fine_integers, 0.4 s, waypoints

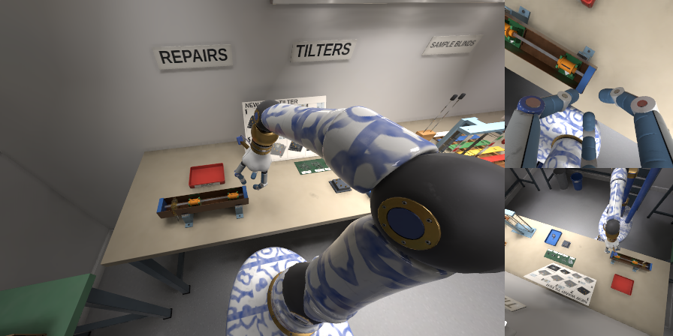R 387 65 1012, 5 18 -98, -1 -98 -18, 31, tips 0 -24 147, 20 12 147, -20 12 147. Base. Head -11 46. Camera 19 135 1460, 68 -14 -72, -20 -98 0
38749,6482,101174,-29622,276,-749,3113,0,-2357,14654,2041,1178,14653,-2039,1181,14652,0,0,0,-1998,7979

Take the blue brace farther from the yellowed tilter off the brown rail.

39510,8055,94179,-29666,254,-1006,3123,0,-2364,14653,2000,1178,14697,-1999,1178,14697,1,-3,0,-2000,7979
